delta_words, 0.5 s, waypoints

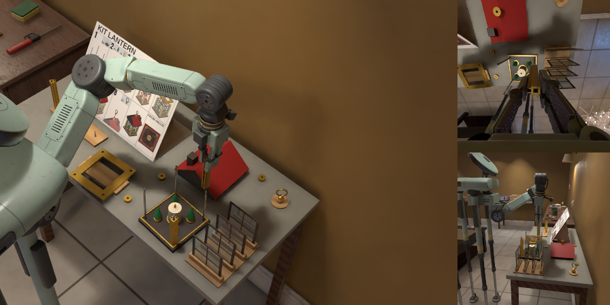R 43 1202 1013, -1 100 0, 72 0 -69, 19. Base. Camera 1504, 6 75 65, 100 -8 0

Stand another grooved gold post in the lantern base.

R right 1 down 11 away 1 tipaway 0 close 9
